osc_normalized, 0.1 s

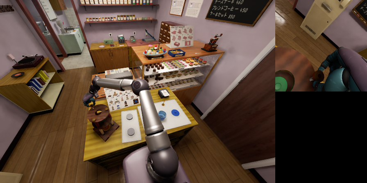R 595 361 348, -1 0 -100, -8 100 0, 12, tips 15 28 124, 16 65 125, 7 44 63, -10 42 56, -22 41 51. Base. Camera 22 130 979, 68 -22 -70, -30 -95 0

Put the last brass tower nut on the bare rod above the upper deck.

[-0.002, -0.001, -0.014, 0.000, 0.000, 0.000, 1.00, 0.000, 0.000, 0.000, 0.000, 0.000, 0.000, 0.000, 0.000, 0.000, 0.000, 0.000, 0.000, 0.000, 0.000, 0.000, 0.000, 0.000, 0.000]
